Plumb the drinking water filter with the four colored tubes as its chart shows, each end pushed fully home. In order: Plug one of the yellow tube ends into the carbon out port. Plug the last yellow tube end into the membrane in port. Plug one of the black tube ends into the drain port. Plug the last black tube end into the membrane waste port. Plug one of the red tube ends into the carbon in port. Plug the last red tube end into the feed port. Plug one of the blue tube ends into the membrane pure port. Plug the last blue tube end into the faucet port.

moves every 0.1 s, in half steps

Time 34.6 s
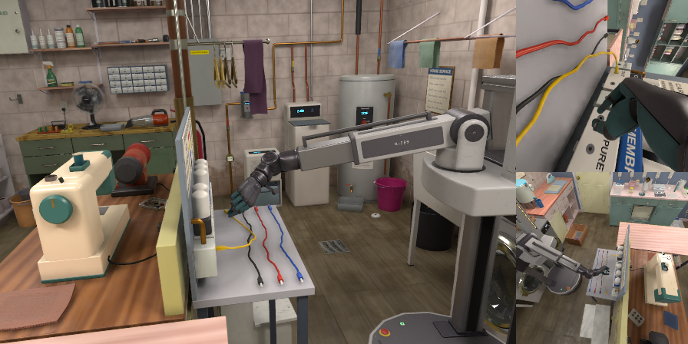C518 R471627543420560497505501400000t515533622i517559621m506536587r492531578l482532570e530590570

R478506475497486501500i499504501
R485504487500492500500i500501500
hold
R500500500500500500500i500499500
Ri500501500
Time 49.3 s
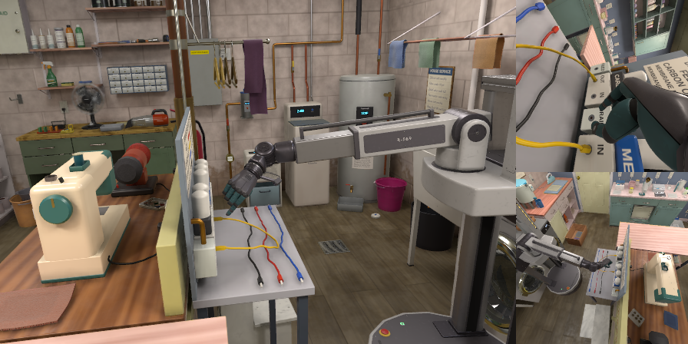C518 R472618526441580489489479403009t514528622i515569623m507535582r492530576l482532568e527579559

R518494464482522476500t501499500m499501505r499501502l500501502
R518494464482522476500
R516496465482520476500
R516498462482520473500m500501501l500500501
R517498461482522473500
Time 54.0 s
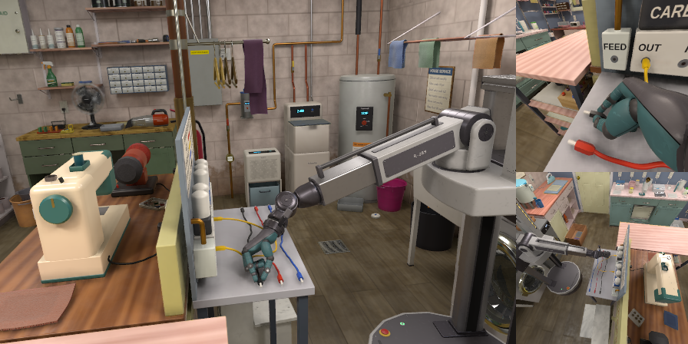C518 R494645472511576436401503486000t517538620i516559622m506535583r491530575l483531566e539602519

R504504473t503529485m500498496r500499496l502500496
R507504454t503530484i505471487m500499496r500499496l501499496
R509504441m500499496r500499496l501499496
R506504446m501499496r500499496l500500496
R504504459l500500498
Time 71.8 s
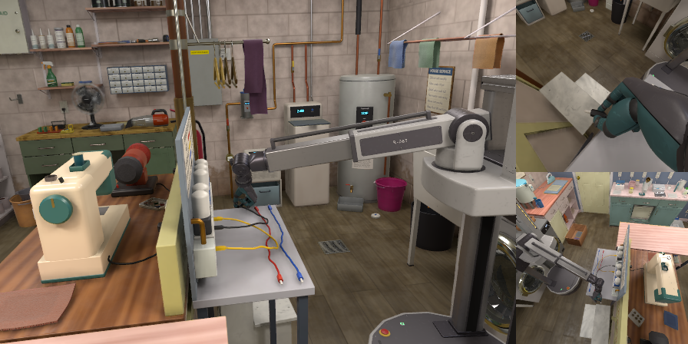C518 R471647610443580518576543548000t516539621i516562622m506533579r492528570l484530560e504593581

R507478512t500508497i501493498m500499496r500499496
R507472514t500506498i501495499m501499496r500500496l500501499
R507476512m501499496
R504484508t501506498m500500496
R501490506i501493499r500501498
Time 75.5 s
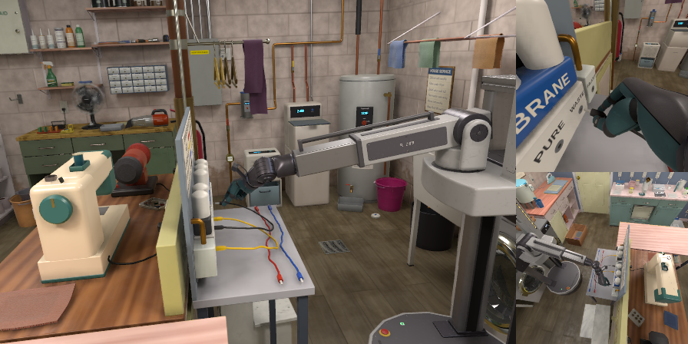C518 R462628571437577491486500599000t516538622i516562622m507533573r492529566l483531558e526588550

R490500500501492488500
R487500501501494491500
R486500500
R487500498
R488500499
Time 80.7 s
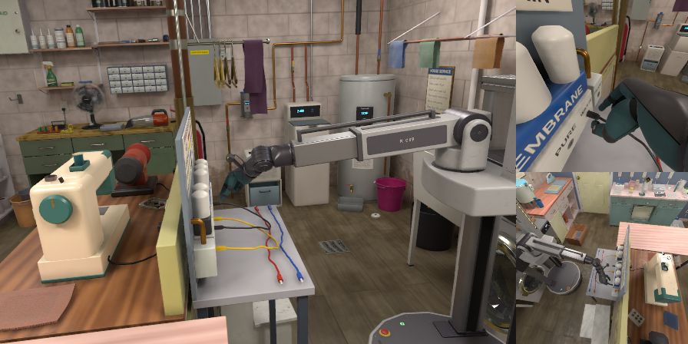C518 R462619567442580487479500598009t515528622i515567623m506536587r492531578l482532570e524580549

R536482444497468501500r499500500
R533494433497464501500
R533496433497462501500
R533498433497462501500
R533498433497462501500
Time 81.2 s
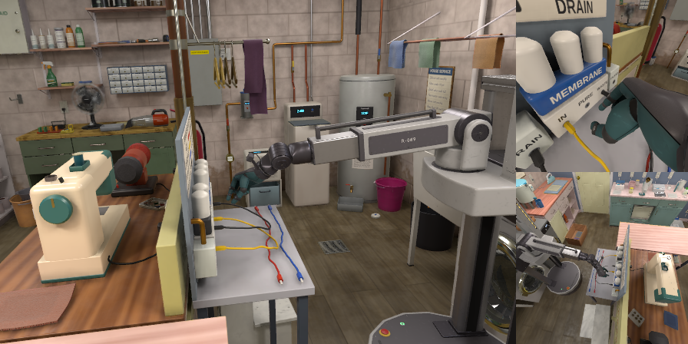C518 R472617548449580468448501585010t515527622i515568623m506537587r491531578l482532571e538577545

R533500430496460499500
R534500429496460499500
R535502427496460499500
R535504427497462501500
R536508423496462502500
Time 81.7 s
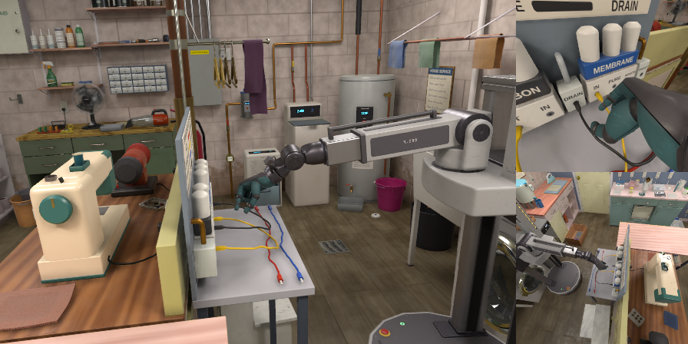C518 R481617530462579452424502564010t515527622i515568623m506537587r491531578l482532571e548577542

R535510420496460499500
R536514418496460499500
R537516417496460499500
R540520413496460499500
R540520413496462499500
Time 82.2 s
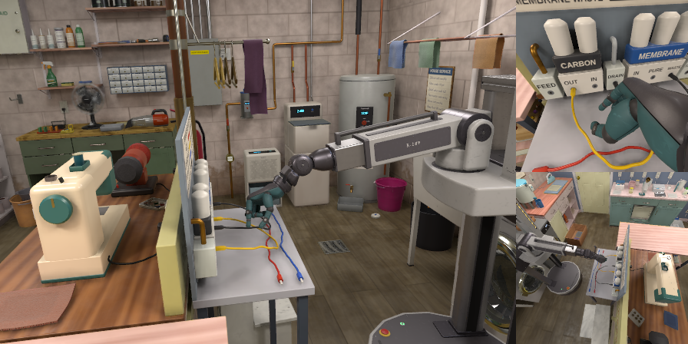C518 R493621504483578439405503531010t515527622i515568623m506537587r491531578l482532571e553581535

R541520412496462499500
R539524411497460501500
R539530411497460501500
R537538417496464499500
R532550432497470498500
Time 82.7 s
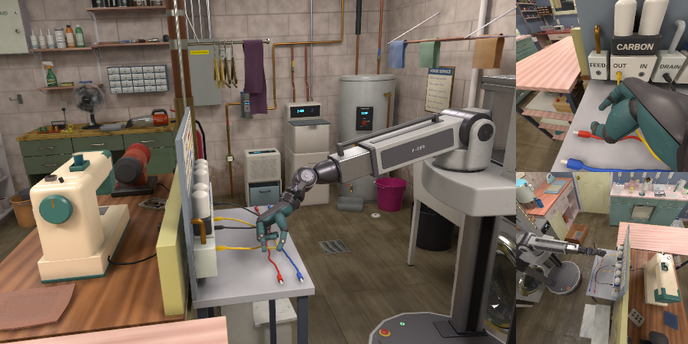C518 R504630481504576435400503497010t515527622i515568623m506537587r491531578l482532571e554587525

R525556449498476499500
R515546467498484499500
R509534480498490499500
R506518492
hold
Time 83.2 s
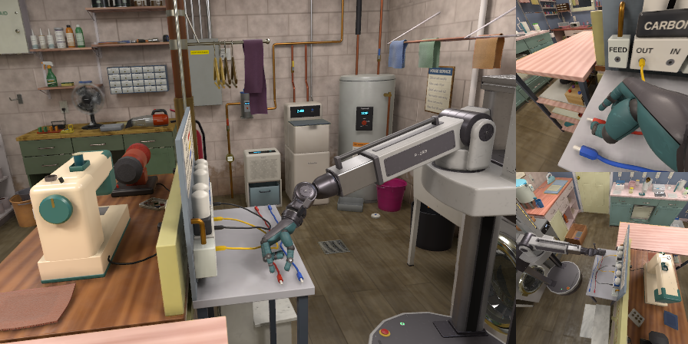C518 R508639474511576436401503487010t515527622i515568623m506537587r491531578l482532571e553596520

hold
hold
R498506503t500502500i500498500
R498514503t501506498i501493499m500499499r500500498l501500499
R498520503t500502500i500498500m500499500r500500499l501501500
R498524503t500502500i500497500
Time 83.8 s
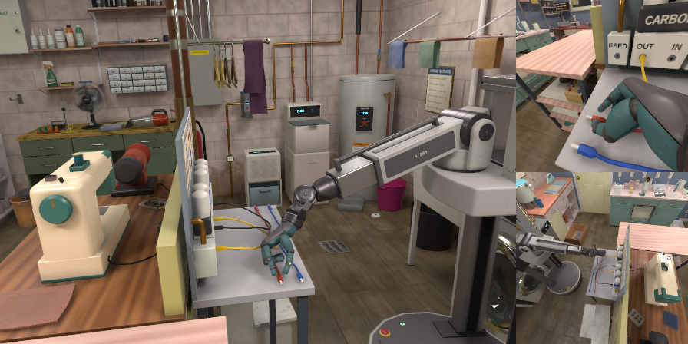C518 R508642474511576436401503487005t515530621i516564622m506536586r491531578l482532570e553598521

R498522506t500506499i501494499m500499498r500499497l501500499
R499518504t499500500i500501500m500501500r501500500l500500501
R498510503t499502501i500499500r500500501
R499504502t499502501i500497499r500500501
Rt500503500
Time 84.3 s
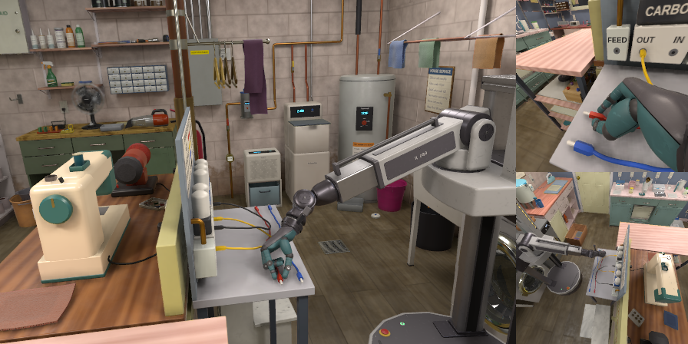C518 R508645475511576436401503487000t515533622i516560622m506537587r491531578l481532571e552601521

Rt500505500
Rt500507497i500497499m500499500r500500499l501500500
Rt501519492i502485495m500498496r500499496l501500497
Rt503528485i505473489l502499496
R498502499t502521490i504479492m500498496r500499496
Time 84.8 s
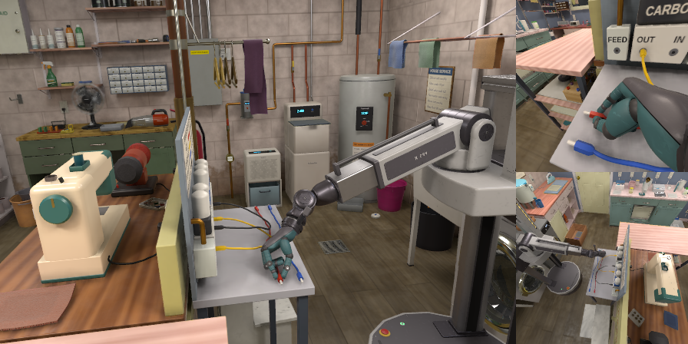C518 R508645475511576436401503487000t516537621i516558621m506535583r492531575l482531567e552601521

R501502488t502522490i504478492m501498496r500499496l502500496
R504502473t502525488i504475490m501498496r500499496l502500496
R505502453t503528485i505472487m500499496r500499496l501499496
R506502441m500499496r500499496l501499496
R506502446t504532484i505469485m500499496r500499496l500499496
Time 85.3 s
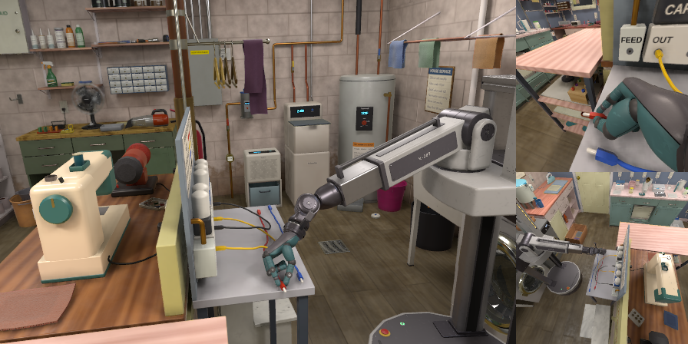C518 R509645465511576436401503487000t515537621i518557621m507533577r492529570l483530561e553601514

R505502460t503525489i503476490l500500498
R503502478t501508497i501492497m500500501r500500501l500500501
Rt500499500i500499500m500501503r500501503l500500502
Rt500499500i501500500l500500502
Rt500499500i500499500
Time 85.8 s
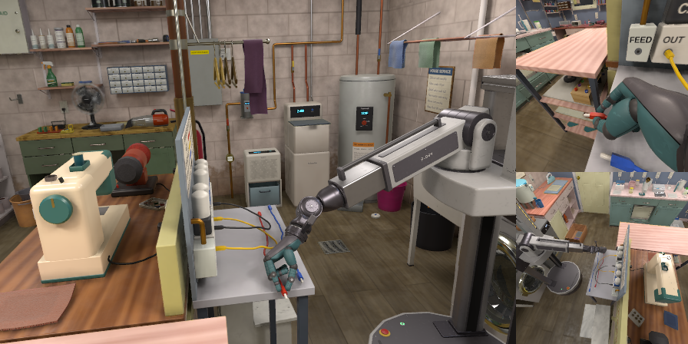C518 R509645461511576436401503487000t515536621i517560622m507533578r492529572l483530561e554602509

R500502500t500499500i500499500
Rt500497499i500501500
Rt500494500i499505501m500501502r500500502l500501503
Rt500493500i498506501m500502505r500501504l500501506
Rt500496501m500502506r499501504l499502507
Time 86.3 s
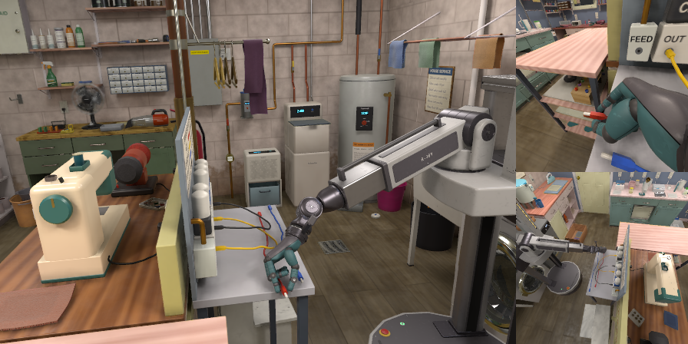C518 R510645460511576436401503487005t515529621i516565623m507534582r492530575l483531566e554602509

Rt500500501i499501500m499502505
Rm499501503r500501502
Rm500501502l500501502
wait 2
R496500502501492491500t500504500i500498500l500500501
R493502503501484484500t500505500i501496500
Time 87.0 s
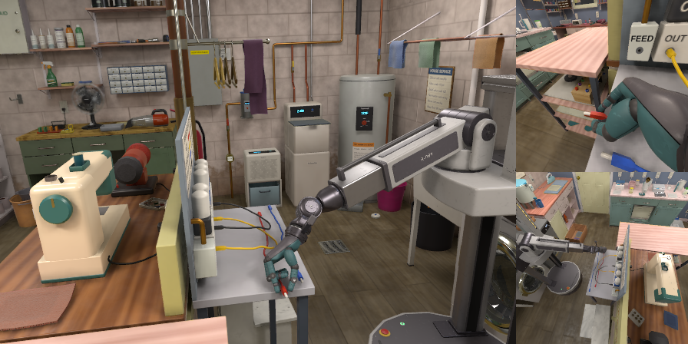C518 R510645460514576436401506485004t515531622i515565623m507536586r492531578l482533570e552601509

R493502503501488488500t500505500
Rt500505500i501496499
Rt500501500i500499500
Rt500506497i500493498m500500499r500500499l501500500
Rt501513495i501487497m500498496r500499496l501499496
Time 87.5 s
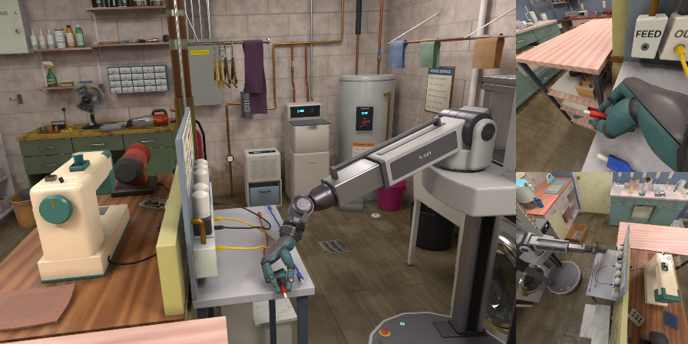C518 R509646460521575438403511480000t515535622i516561622m507536586r492531578l482532570e548601510

Rt502516493i503483495l502499496
Rm500498496r500499496l502499496
Rt502518493i502485495m500498496r500499496l502500496
Rm500499496r500499496l501499496
Rt503518493m500499496r500499496l501499496
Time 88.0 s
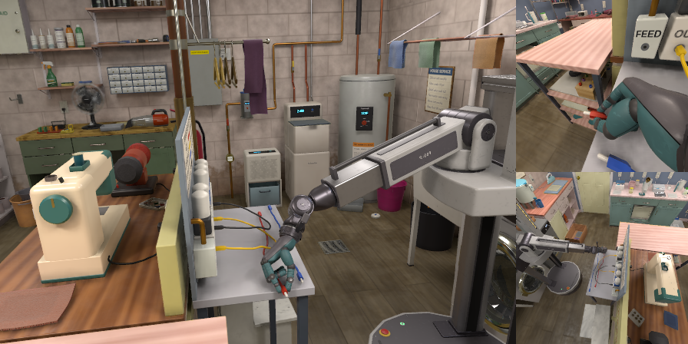C518 R509646460521575437403511480000t514536622i516558621m507533580r492530572l484531563e548601510

Rm500499496r500499496l500499496
R498496503m500499496r500499496
R498484503t504518493m500499496r500499496l500500498
R497472508m500499496r500499496l500501498
R492462533
